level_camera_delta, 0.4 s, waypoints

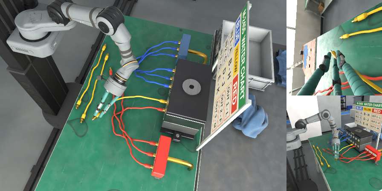R -173 996 432, -52 58 -62, -47 41 78, 21. Base. Camera 1081, 5 88 48, 100 -6 0

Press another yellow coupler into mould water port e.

R556480513499448501491
